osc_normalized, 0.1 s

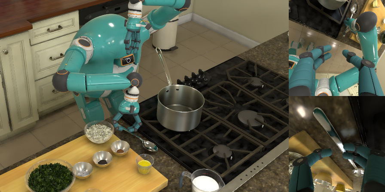R 527 -322 935, 15 -31 -94, 44 87 -22, 24, tips 0 -20 129, 12 22 131, -12 21 130. L 357 -157 1209, 23 -30 -93, 34 -86 37, 28, tips 0 23 146, 12 -22 147, -12 -22 147. Camera 1562 -1239 2108, -58 57 -58, 67 74 6

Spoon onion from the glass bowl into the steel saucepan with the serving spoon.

[-0.003, 0.003, 0.007, 0.048, 0.050, 0.075, 0.66, 0.000, 0.000, 0.000, 0.000, -0.011, -0.001, 0.000, 0.000, 0.000, 0.000, 0.000, 0.000, 0.000, 0.000, 0.000, 0.56, 0.000, 0.000, 0.000, 0.000, 0.000, 0.000, 0.000, 0.000, 0.000]
